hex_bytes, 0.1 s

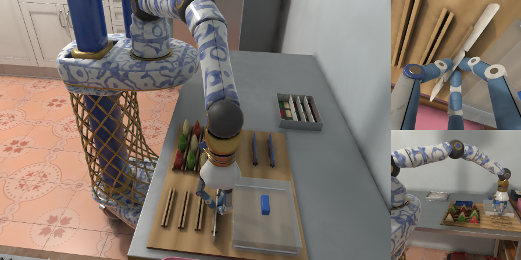R 65 590 491, 1 100 -1, 99 -1 -11, 10, tips 0 -13 146, 11 7 147, -12 7 147. Base. Camera 629, 1 60 80, 100 -2 0

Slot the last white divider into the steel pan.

800800800800800800FF18008128007EE7F68008107F6800800800800
